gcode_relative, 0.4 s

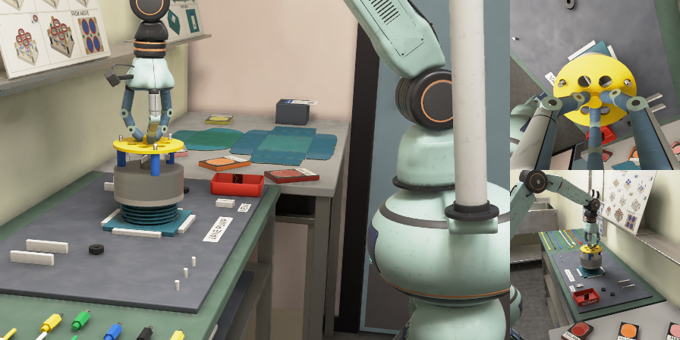R 506 141 189, 1 0 -100, 51 -86 0, 16, tips 0 -16 146, 15 8 146, -13 8 146. Base. Camera 67 1431 465, 17 -95 -24, -98 -18 3

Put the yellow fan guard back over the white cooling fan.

G91 G1 X-0.1 Y0.0 Z6.6 A0.0 B0.0 C0.0 S32.9
M100 (thumb) 0.0 -25.7 6.9
M100 (index) 27.4 15.7 11.4
M100 (middle) -28.3 17.7 11.4
